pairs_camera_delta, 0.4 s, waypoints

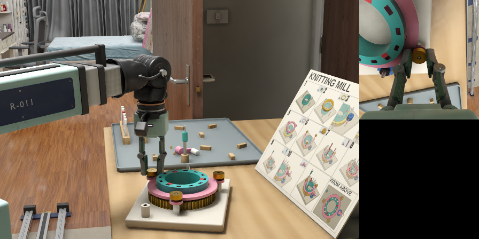R -63 113 1228, 1 97 24, -99 -3 14, 24. Base. Camera 479, -1 -97 -24

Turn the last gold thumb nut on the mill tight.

position x=+1 y=+0 z=+0 rotation rx=+0.0 ry=+0.4 rz=+0.1 grip=+15 | base forward=+0 left=+0 turn_left=+0.0
